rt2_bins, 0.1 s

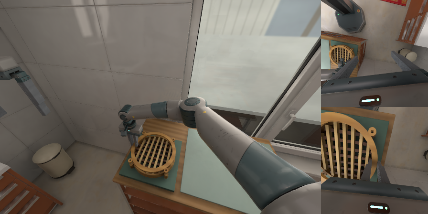R 626 131 96, 0 -2 -100, 33 94 -2, 20. L 474 426 499, 0 0 -100, 0 100 0, 128. Base. Camera 143 -2 740, 80 -6 -59, -7 -100 0

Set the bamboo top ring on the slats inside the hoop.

0 128 128 126 128 128 128 255 128 128 128 128 128 128 0 128 128 128
